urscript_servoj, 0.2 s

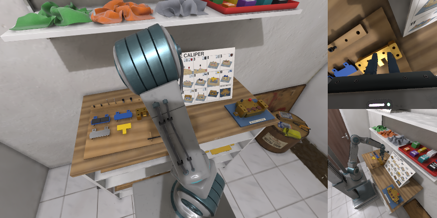R joints -40 24 -44 107 20 57 14, 524 39 103, 0 -1 -100, -44 -90 1, 22. Torso joints 462. Base. Head -15 49. Camera -1 129 611, 64 -17 -75, -26 -96 0
servoj([-0.7016, 0.4276, -0.7739, 1.8597, 0.3435, 0.9963, 0.2375])
rq_move(203)
set_torso([0.462])
set_base([0.000, 0.000, 0.0000])
set_head([-0.2659, 0.8477])

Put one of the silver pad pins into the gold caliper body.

servoj([-0.7452, 0.4766, -0.7230, 1.7711, 0.3597, 1.0306, 0.2319])
set_base([0.000, 0.000, 0.0002])
set_head([-0.2632, 0.8482])
